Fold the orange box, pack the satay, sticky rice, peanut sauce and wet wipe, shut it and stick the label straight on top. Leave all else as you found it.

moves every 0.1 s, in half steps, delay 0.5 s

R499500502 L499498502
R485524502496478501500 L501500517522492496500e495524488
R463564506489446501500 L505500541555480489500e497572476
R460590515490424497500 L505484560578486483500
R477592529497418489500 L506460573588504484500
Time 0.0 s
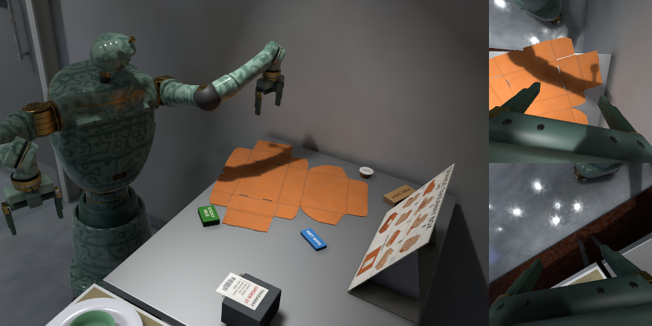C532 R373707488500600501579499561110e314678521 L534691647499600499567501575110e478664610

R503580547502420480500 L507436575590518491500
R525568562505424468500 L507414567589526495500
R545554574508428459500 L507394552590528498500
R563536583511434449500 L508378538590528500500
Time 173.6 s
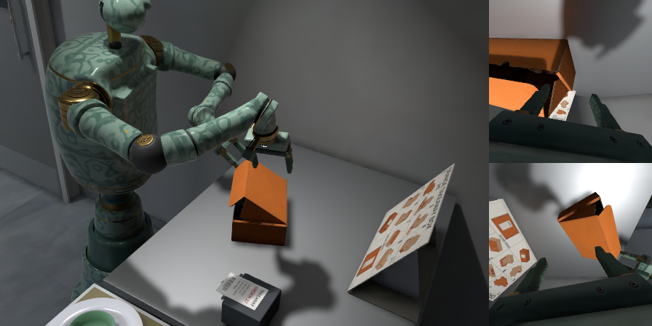C532 R528677513523592532408509538069e449643472 L511713586568569474533502594075e492668669

R504518514500500500500 L499500502500500500500
hold
R498498499
R498504499500496500500 L496500501
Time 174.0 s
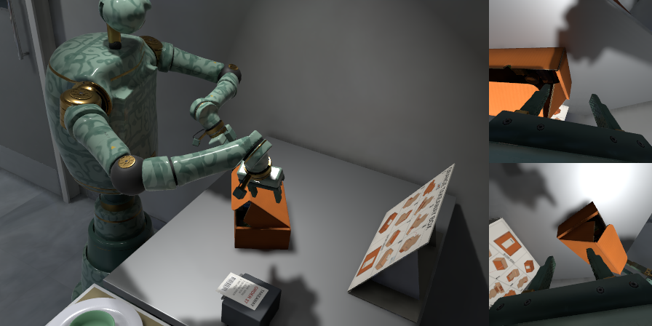C532 R527692505524589538409507541060e444653469 L508711581557581484526500596076e496664659

R483536493503478503500 L475502505
R465568483507458506500 L455508505499500498500
R458584481508450507500 L457516491497496482500
R461584484507454506500 L473520479495492469500
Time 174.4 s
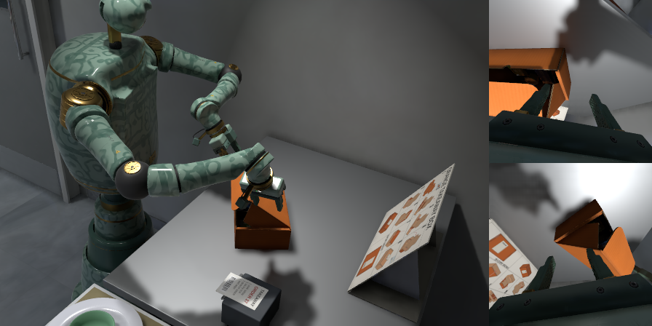C532 R528697507524589538409507541060e444655470 L508711581557581484526500596076e496664659

R470580495505464506500 L491518474493492469500
R479574506503476503500e511528520 L504512478493494475500
R487568515501486502500 L505506489496496484500
R492560521
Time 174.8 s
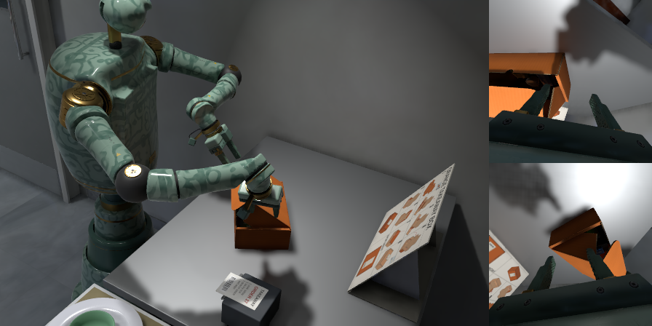C532 R523709505511588546402503518060e445661471 L501713581561578484525500597076e495667656

R496536528
R497512532501504498500
R496500534501508498500
R494498536500510500500
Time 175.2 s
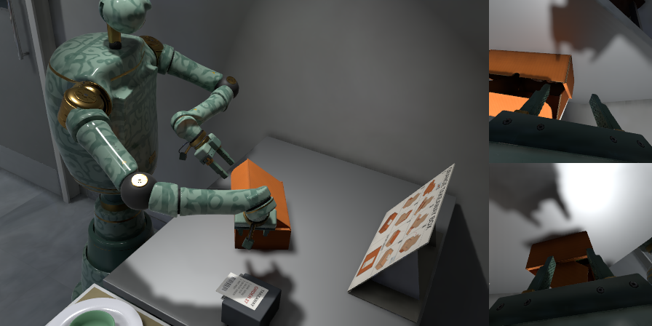C532 R518725505499587550400500498060e447667476 L501716577575565484520500598076e493673649

R494498536500512500500
R494498536500514500500
R494500536500514500500
R494498536500512500500
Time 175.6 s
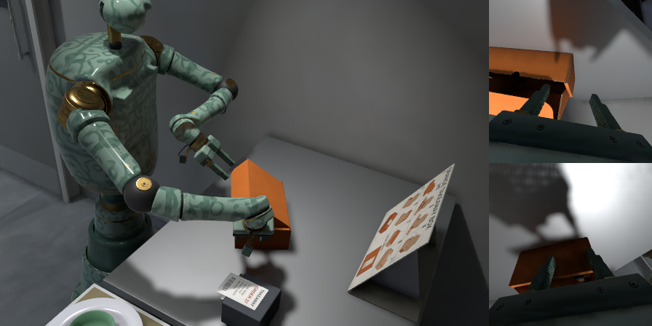C532 R517730511500586550400500500060e446671477 L501716576575564484520500598076e493673649

R494498536500512500500
R494500534502512499500
R493500531502512499500
R494498527500510500500
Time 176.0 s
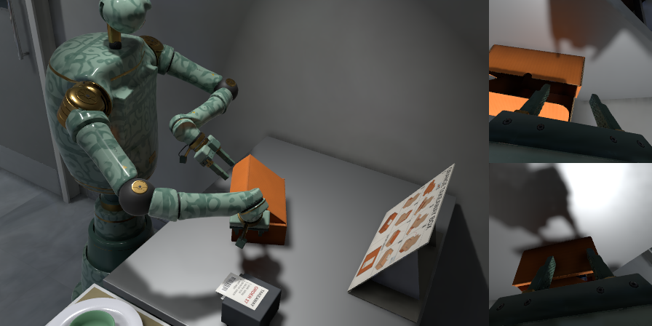C532 R516730519505587549400500510060e443671475 L501716577575564484520500598076e493673649

R496498520500506500500
hold
hold
hold
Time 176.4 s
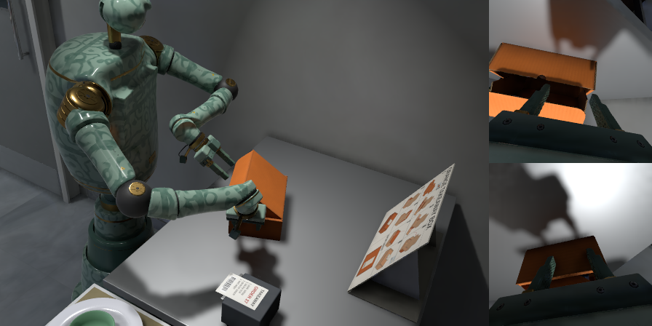C532 R515730525509587549401500517060e442672474 L501716577575564484520500598076e493673649

R496482470 L513500500
R496464443498502499500 L528502498500498500500e507482504
R504448437498504499500 L532502497e508480502
R516442446498506499500 L530500496
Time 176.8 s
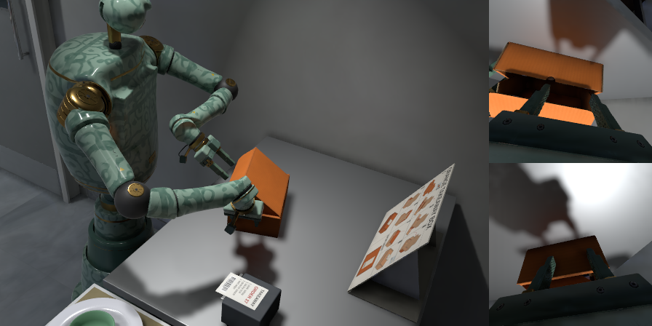C532 R514730528511587549402500521060e442672474 L501716577575564484520500598076e493673649

R530434457497508497500 L523488499501500504500
R539426461495510496500 L517476499500498506500
R542422463493510496500e523454501 L511470499501500511500
R542424463493510496500 L509470498502500513500
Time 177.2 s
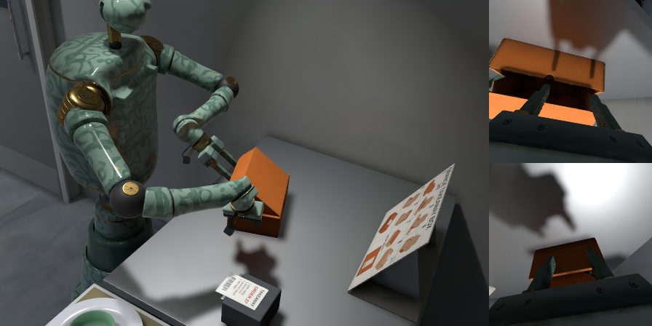C532 R514723519512587548403501522060e439668470 L505716576575564485519500598076e494671649

R542424463495510496500 L509468498502500513500
R539430466495510496500 L511470499502500513500
R525454480 L513470498502500515500
R508484494 L511474499502498513500
